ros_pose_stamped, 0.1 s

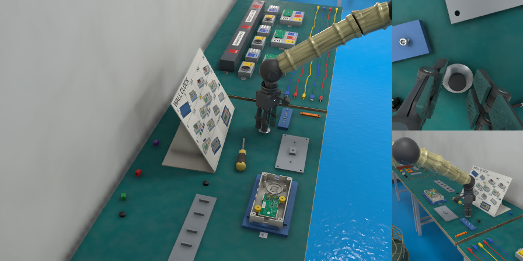R 749 -439 35, 0 0 -100, 31 95 0, 36. Base. Camera 227 1042 1105, 40 -71 -58, -87 -49 0
pose: {position: {x: 0.7487, y: -0.4388, z: 0.0348}, orientation: {x: 0.155, y: 0.988, z: 0.000, w: 0.001}}
gripper: {position: 0.0364}
base: {forward: 0.0000, left: 0.0000, turn_left: 0.000}

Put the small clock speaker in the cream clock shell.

pose: {position: {x: 0.7492, y: -0.4386, z: 0.0306}, orientation: {x: 0.155, y: 0.988, z: 0.001, w: 0.002}}
